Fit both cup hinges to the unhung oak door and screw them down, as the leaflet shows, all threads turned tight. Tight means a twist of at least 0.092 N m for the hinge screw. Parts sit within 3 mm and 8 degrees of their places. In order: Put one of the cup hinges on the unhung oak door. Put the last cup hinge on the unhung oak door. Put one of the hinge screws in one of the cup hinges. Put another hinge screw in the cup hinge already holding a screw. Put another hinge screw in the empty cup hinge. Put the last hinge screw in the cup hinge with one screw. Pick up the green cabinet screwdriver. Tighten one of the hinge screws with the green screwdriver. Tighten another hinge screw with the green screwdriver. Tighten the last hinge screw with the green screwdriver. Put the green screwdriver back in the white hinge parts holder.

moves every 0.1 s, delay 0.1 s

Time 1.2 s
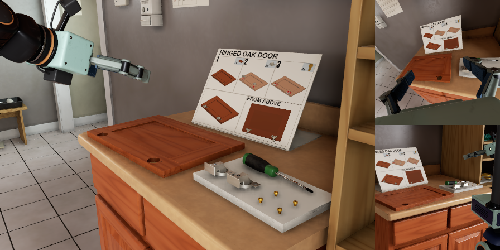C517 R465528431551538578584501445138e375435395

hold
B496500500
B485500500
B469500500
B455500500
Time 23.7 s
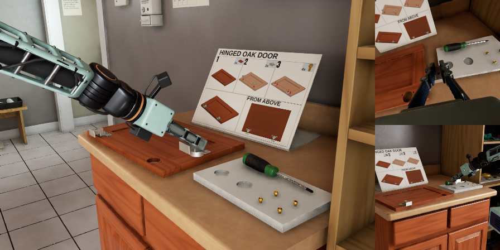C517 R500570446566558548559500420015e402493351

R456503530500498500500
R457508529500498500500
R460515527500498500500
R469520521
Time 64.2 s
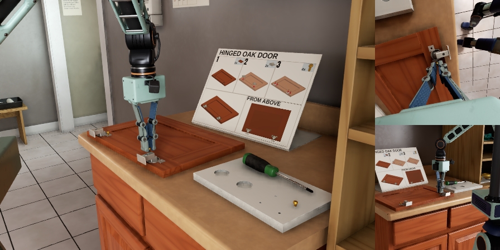C517 R470581473500600500423500437008e456461402

R503507504
R503506503
hold
hold
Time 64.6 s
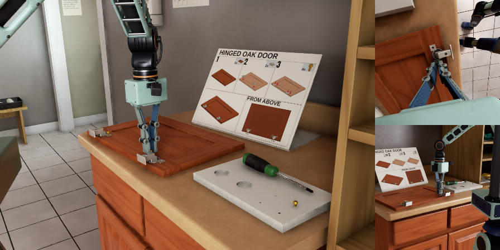C517 R471583474500600500423499437008e457462403

hold
R500501500
hold
hold
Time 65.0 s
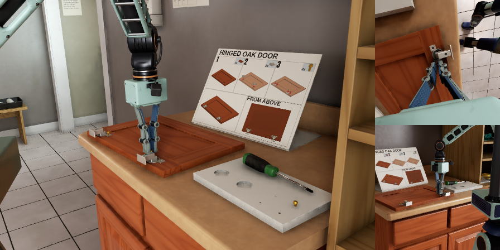C517 R471583474500600500423500437008e457462403

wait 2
R500501499
R500502499
R500503500
hold
R500502500
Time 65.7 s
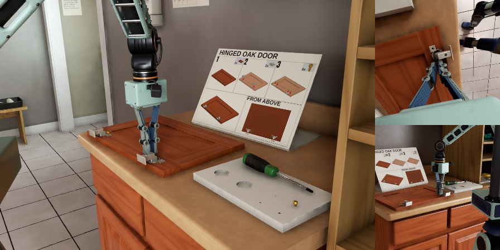C517 R471584474500600500423500437008e457463403

R500501500
hold
hold
R500499500500500500510
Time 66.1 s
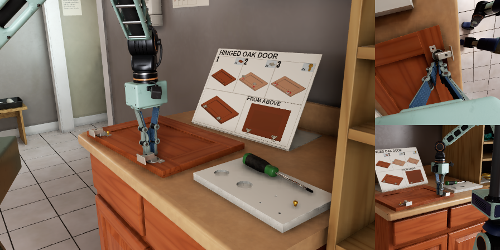C517 R471584474500600500423500437008e458463403

R500499500500500500509
hold
hold
hold
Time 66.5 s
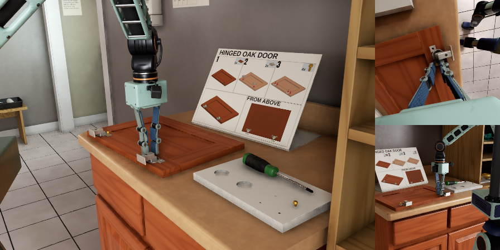C517 R471584474500600500423500437017e458463403

hold
R500493500e500499496
R501485499500500500505
R508478493500502500500
R515475486500504500500
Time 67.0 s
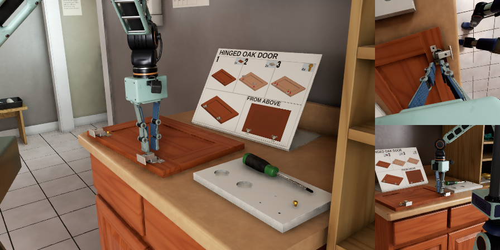C517 R471580473500600500422500437020e457462402

R525479477500510500500
R532488471500515500500
R537495468499517500500
R537499467499517500500
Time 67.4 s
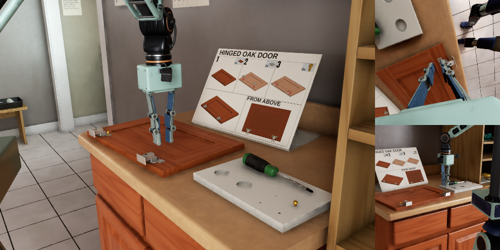C517 R483572463500600500413500451022e453458394

R537500467500518500500e505505482
R537500467500518500500
R537500466500518500500
R536501467500518499500
